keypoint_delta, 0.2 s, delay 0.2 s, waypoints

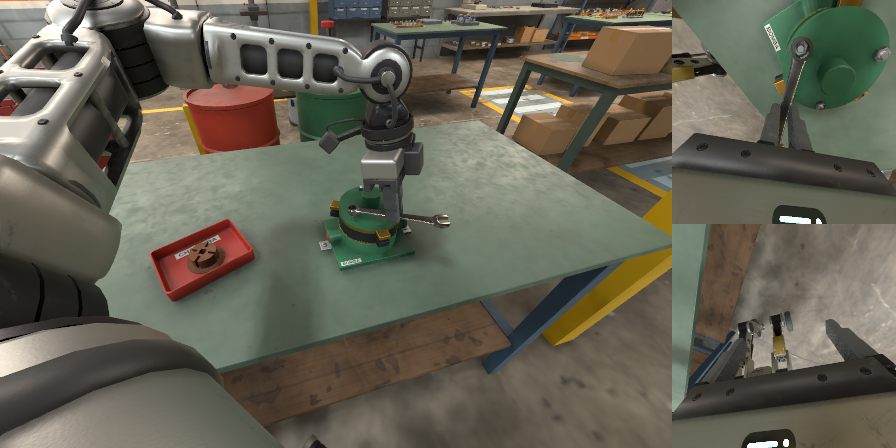R 347 204 47, 0 100 0, 83 0 -56, 110. L 98 289 342, 21 98 -8, 39 -1 92, 13. Base. Head 34 43. Camera 1271, 0 68 73, 100 0 0

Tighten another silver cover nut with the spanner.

R500500500 L500508500495500488505500512 B500500501 E498500
